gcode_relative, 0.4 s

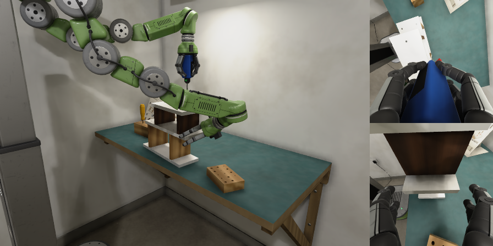R 506 -282 155, 8 80 -60, 100 -10 0, 126, tips 18 -80 143, 18 82 142, -18 78 144, -18 -79 144. L 604 -120 411, -2 0 -100, 92 -38 -2, 15, tips 21 14 144, 18 -17 146, -18 -18 145, -18 18 145. Base. Camera -224 -945 503, 67 68 -28, 71 -70 0

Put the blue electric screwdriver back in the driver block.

T1 G91 G1 X-21.3 Y-53.8 Z13.9
T1 M100 (thumb) 0.0 1.1 0.3
T1 M100 (index) 0.0 -1.4 0.6
T2 G91 G1 X15.7 Y88.3 Z-47.7 A0.0 B-0.3 C-6.6 S0.6
